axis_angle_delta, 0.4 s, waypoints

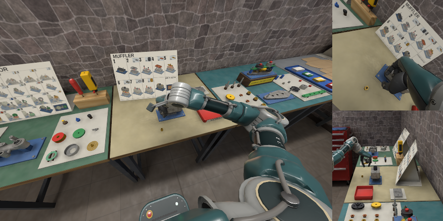R 489 -107 105, 0 1 -100, 97 23 1, 11, tips 15 28 125, 15 65 126, 6 43 74, -10 40 66, -21 39 59. Base. Head -16 49. Camera 128 -26 548, 63 -18 -75, -28 -96 0

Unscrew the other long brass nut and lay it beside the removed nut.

position: 4.1 -1.5 3.7; rotation: -0.01 0.00 -1.00 25.2; gripper: 1.1; thumb: 0.0 0.0 0.0; index: -0.1 0.0 0.0; middle: 0.0 0.0 0.0; ring: 0.0 0.0 -0.1; little: 0.0 0.0 0.0
base: 0.0 0.0 0.0
head: 0.1 0.0
